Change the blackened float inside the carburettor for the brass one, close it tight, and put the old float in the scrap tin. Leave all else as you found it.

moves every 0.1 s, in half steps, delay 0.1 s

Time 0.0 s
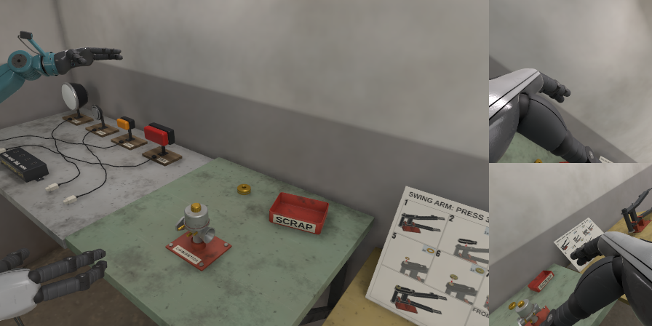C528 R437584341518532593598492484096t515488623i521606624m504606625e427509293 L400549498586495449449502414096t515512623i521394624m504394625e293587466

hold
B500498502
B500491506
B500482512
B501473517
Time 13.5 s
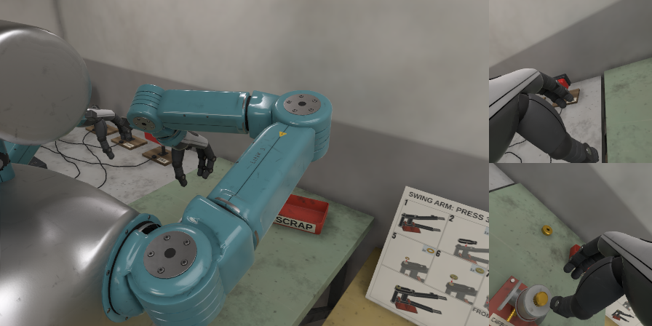C528 R470602426500600500565500576040t515520624i521574625m504574625e523554383 L413603470529595513483518403076t515499625i521408625m504408625e347614420

R500508497e501532511 Le504514504
Re499514504
hold
hold
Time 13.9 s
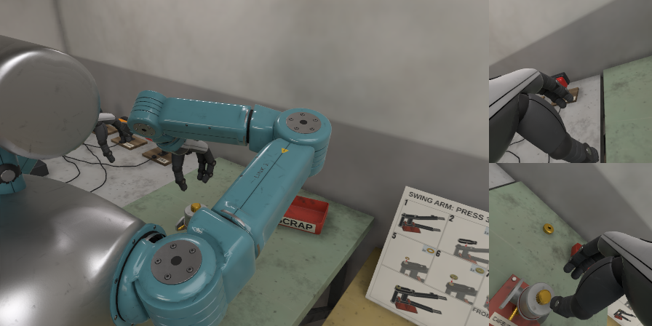C528 R470604425500600500565500576040t515520624i521574625m504574625e523561385 L413604469529595513483519403076t515499625i521408625m504408625e348617421

hold
hold
R500518500t500503500i500496500m500496500e497498500 L500500500
R500538500t501513498i500492498m500496499e499494499
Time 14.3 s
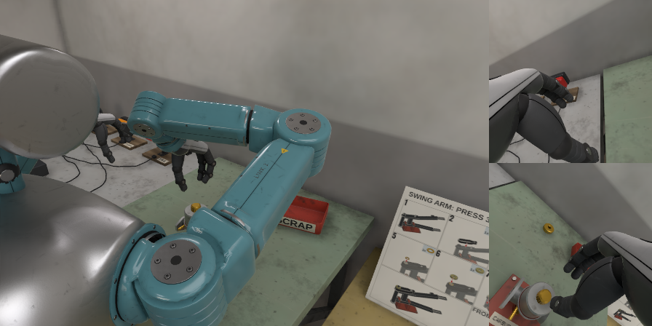C528 R470605426500600500565500576040t515520624i521574625m504574625e523561385 L413605469529595513483519403076t515499625i521408625m504408625e348617421

R501550499t500502500i500498500m500499500e499496499
R501552496t500507499i500495499m500498500e499494499
R500548497500502500500t502520494i499486497m500492498e494488500
R500540500t500502500i500499500m500499500e490488502
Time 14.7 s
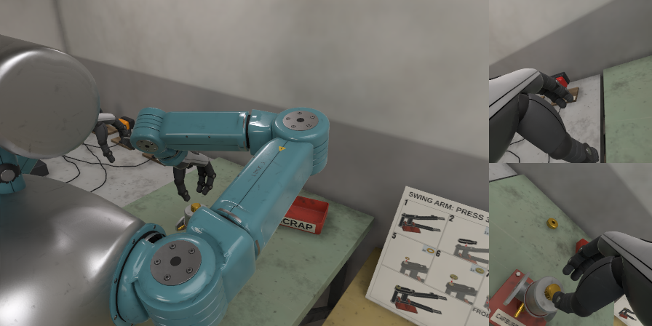C528 R470614425500600500565500576030t516526623i521570625m504572625e523560384 L413605469529595513483519403076t515499625i521408625m504408625e348617421

R501532501t499492502i500506502m500502501e496498502
R501526499m500504502
R501518499t499489502
Rt500496500i500502500
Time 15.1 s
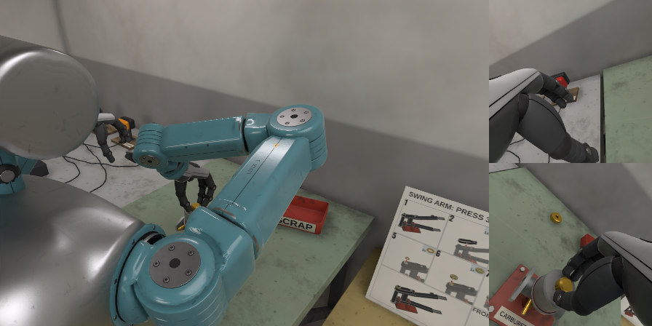C528 R470621425500600500566500575029t515526624i521569625m504570625e522560385 L413605469529595513483519403076t515499625i521408625m504408625e348617421

Rt500498500
Rt500501500
Ri501503500m500501500
Rt500505500i500497500m500496500
R500502500497498500500t500505500
R501500501t500501500
